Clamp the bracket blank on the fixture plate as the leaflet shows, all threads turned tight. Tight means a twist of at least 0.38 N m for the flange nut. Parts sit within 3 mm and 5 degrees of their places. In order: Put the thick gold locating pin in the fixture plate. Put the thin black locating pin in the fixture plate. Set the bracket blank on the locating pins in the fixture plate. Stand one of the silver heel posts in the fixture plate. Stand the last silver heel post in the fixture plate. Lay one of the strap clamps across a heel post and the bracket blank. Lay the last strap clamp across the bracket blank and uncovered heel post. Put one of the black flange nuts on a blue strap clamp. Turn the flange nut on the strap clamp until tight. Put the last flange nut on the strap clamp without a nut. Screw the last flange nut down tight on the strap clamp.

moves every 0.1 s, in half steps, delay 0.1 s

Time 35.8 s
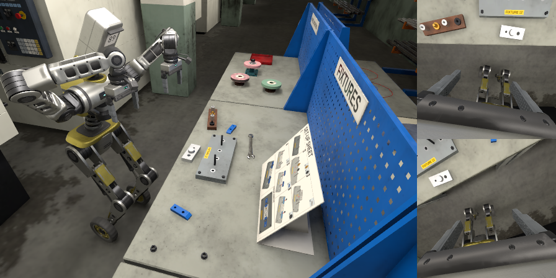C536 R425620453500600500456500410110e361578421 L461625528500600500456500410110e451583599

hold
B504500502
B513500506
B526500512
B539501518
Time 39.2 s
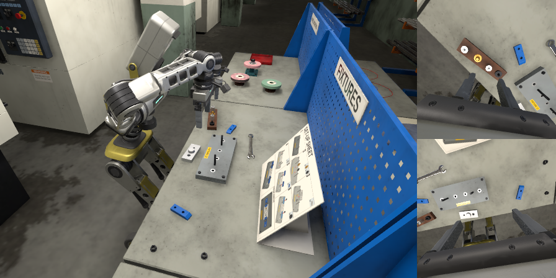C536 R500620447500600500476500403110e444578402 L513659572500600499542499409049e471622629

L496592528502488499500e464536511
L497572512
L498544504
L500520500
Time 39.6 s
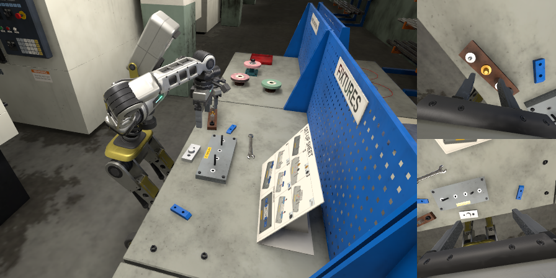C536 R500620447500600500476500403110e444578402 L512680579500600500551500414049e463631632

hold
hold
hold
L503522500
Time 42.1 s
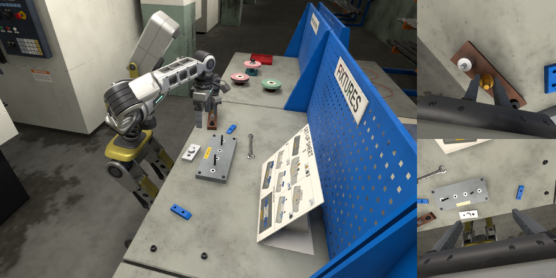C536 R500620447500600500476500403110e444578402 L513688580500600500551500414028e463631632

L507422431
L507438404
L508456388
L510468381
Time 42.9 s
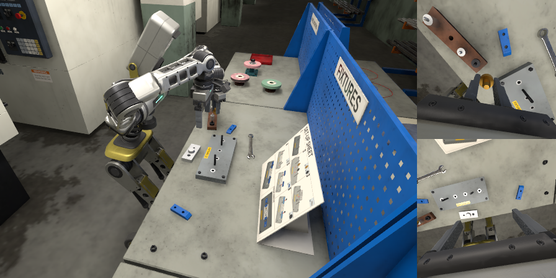C536 R500620447500600500476500403110e444578402 L516667541500600501551501414028e497607610

L511498376
L511502376e551478379
L511510376e541486379
L514522379e534500379
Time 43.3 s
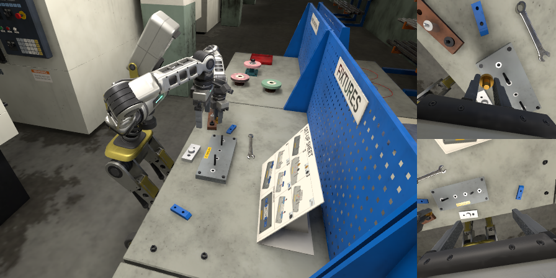C536 R500620447500600500476500403110e444578402 L518666511500600501551501414028e513600579

L511546393e527518391
L511568413
L507578448
L506570478
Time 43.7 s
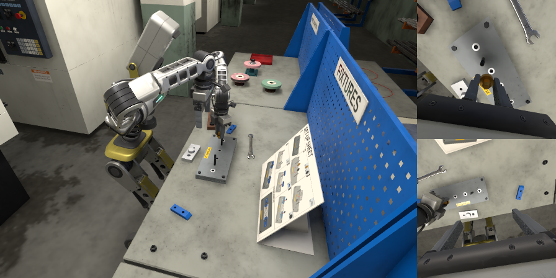C536 R500620446500600500476500403110e444578402 L519674492499600501551501414028e517604562

L505546496
L503522500
hold
hold
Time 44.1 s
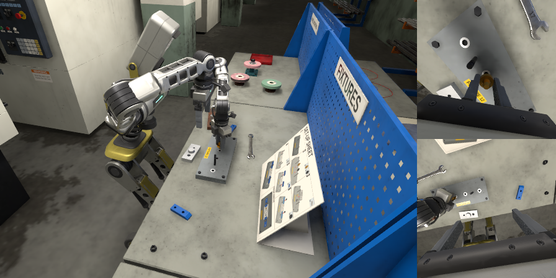C536 R500620447500600500476500403110e444578402 L520685489500600500551500414028e518609559

hold
L501512502
L501522502
L501526502
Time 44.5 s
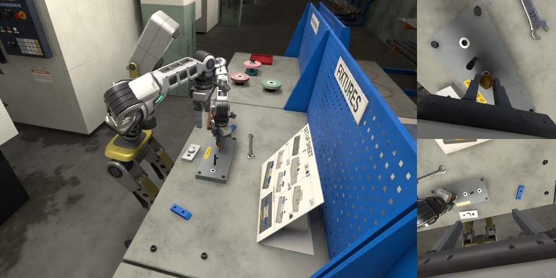C536 R500620447500600500476500403110e444578402 L520687489500600500551500414028e519611558

L500522500
L500520500
L500518500
L500512500
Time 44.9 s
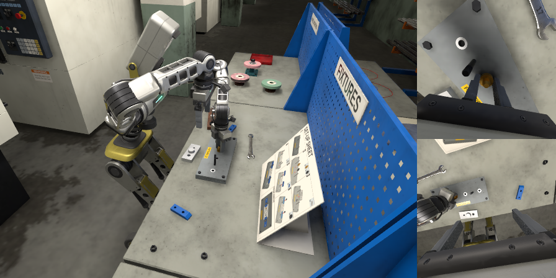C536 R500620447500600500476500403110e444578402 L520691489500600500551500414029e519613558

hold
hold
L500506500500500500512
hold
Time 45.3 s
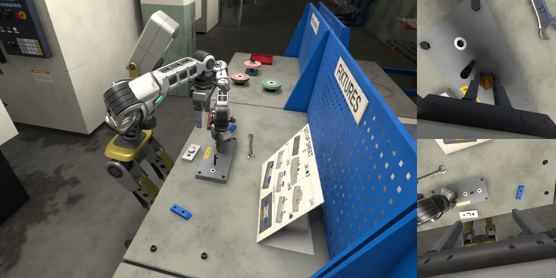C536 R500620447500600500476500403110e444578402 L520692489500600500551500414029e519613558

hold
hold
R499500498500498500500 L498500504
R488506487500490500500 L497474507
R474512474500480500500 L498442514
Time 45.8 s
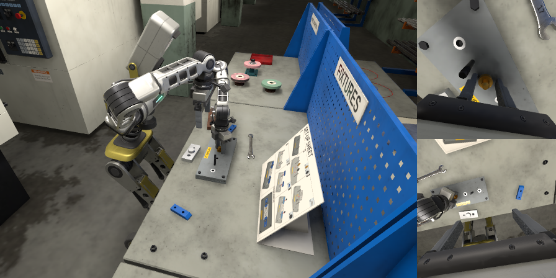C536 R500620446500600500476500403110e444578402 L520692489500600500551500414040e519613558

R466516463500476500500 L492420540e486450549
R466516463500474500500 L488418573500500500503
R473512473500480500500 L485432599
R482508481500486500500 L485450612
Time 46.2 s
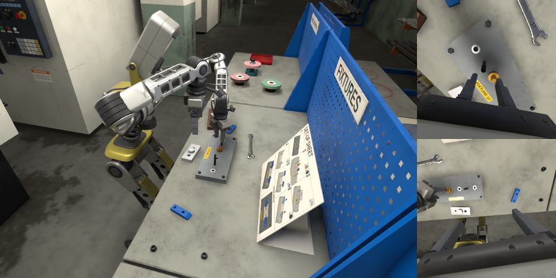C536 R493623439500600500495500400110e437584394 L518675500500600500551499414044e515603574

R490504490500492500500 L482466619
L482478622501500502503e446504620
L481492624e436516620
L481506624e428532616
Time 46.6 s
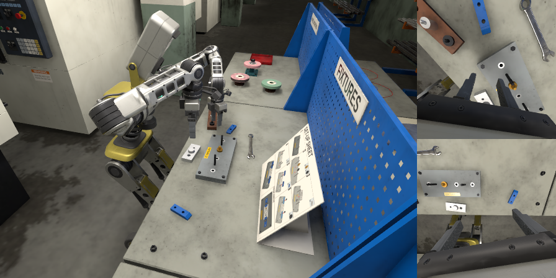C536 R491624437500600500499500400110e436585392 L515669522500600499551499414047e507603594

L484526621
L485542609
L488556575
L492560540
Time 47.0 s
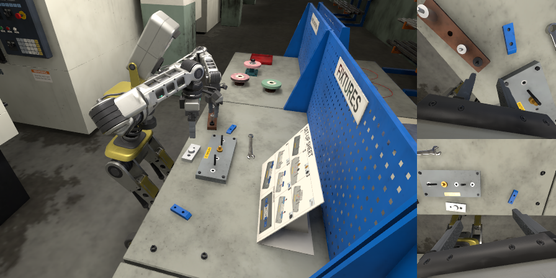C536 R491624437500600500499500400110e436585392 L512673547500600499551499414047e491612617

L498544514
L501520504
L501506502
L500502500
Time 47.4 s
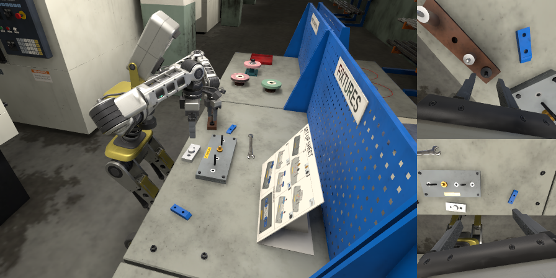C536 R491624437500600500499500400110e436585392 L511682552500600500551500414047e488617620

hold
hold
L501522502
L502542503
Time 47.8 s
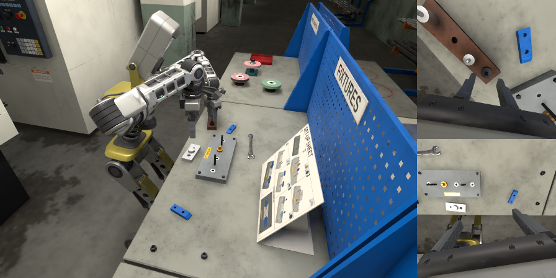C536 R491624437500600500499500400110e436585392 L511683552500600500551500414047e488617620

L501548502
L500538500
L500524500
L500512500
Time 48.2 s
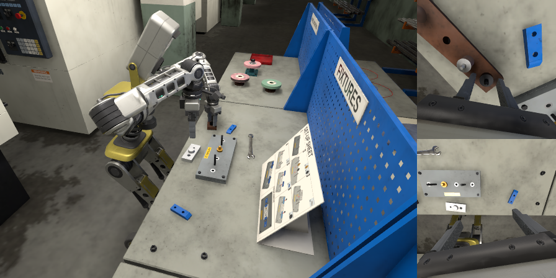C536 R491624437500600500499500400110e436585392 L511692553500600500551500414047e489620620

hold
hold
L500500500500500500460
L500500500500500500460
L500500500500500500465
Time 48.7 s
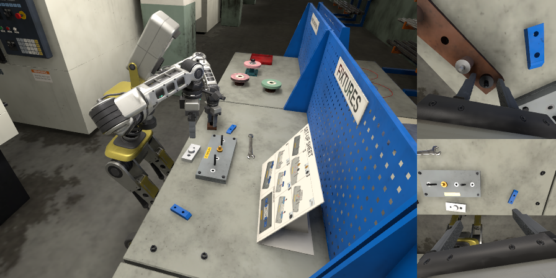C536 R491624437500600500499500400110e436585392 L511693553500600500551500414035e490620619

hold
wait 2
L500478500e495488504
L501454494e497480500
L501440464e524466475
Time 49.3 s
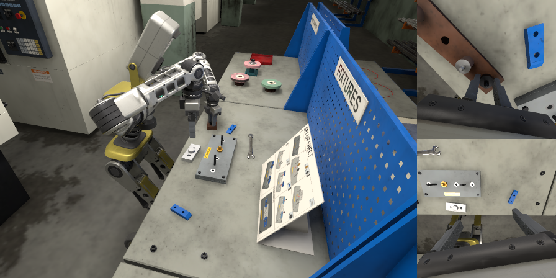C536 R491624437500600500499500400110e436585392 L511691553500600500551500414028e489620620

L504440430
L507448401
L507460384
L507470374e573456383
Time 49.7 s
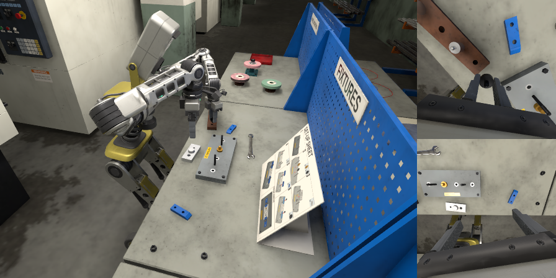C536 R491624437500600500499500400110e436585392 L512679540500600500551500414028e499611609

L509476373e560462375
L509484373e549474376
L507490374e537486374
L508498371
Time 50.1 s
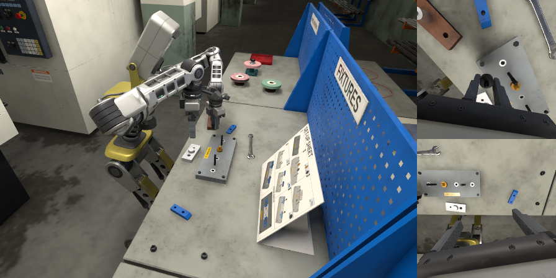C536 R491624437500600500499500400110e436585392 L513674513500600501551501414028e512603583

L511504371
L509518375
L508532385
L507548418
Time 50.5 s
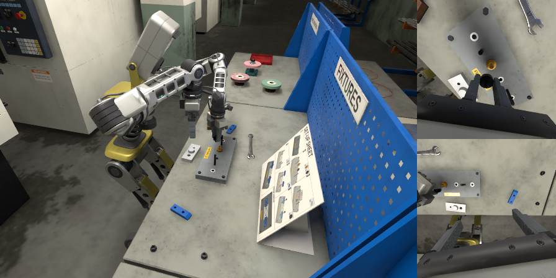C536 R491624437500600500499500400110e436585392 L515675486499600501551501414028e517604556

L508554453
L506540481
L504522495
hold
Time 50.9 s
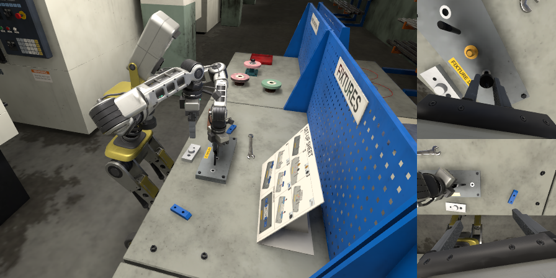C536 R491624437500600500499500400110e436585392 L516685473500600500551500414028e517612543

L501502502
hold
hold
L501502504
L502506506
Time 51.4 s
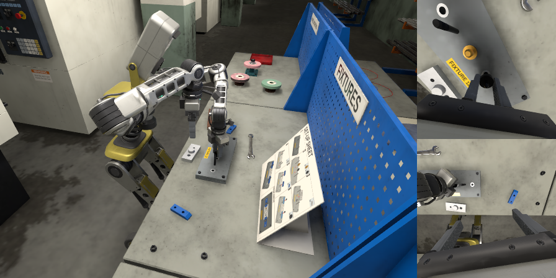C536 R491624437500600500499500400110e436585392 L516685473500600500551500414028e517612543

L501512504
L500518500e499502496
L500520500
L500520500
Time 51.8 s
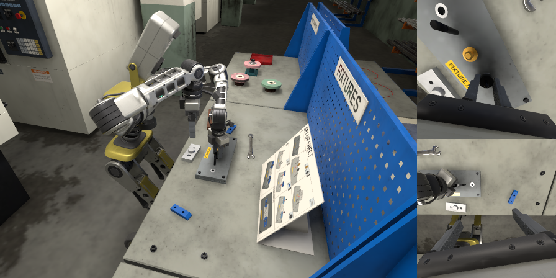C536 R491624437500600500499500400110e436585392 L516688474500600500551500414028e517613543

L501520502
L500518500
L501512502
hold
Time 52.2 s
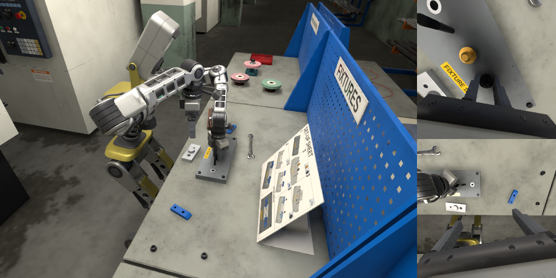C536 R491624437500600500499500400110e436585392 L516692474500600500551500414028e517614543

hold
L501506502500500500513
hold
hold
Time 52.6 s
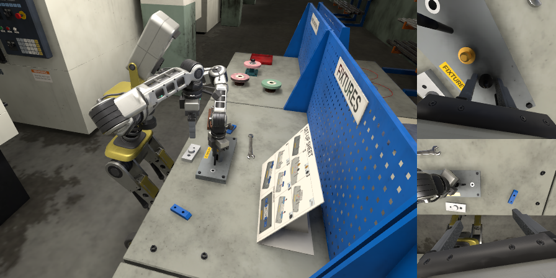C536 R491624437500600500499500400110e436585392 L516692474500600500551500414041e517614543

hold
R501502504500498500496 L498500504
R498516524500484500500 L498472511
R494534549500466500493e520494510 L498440524
R491552576500448500500e535492517 L496430562
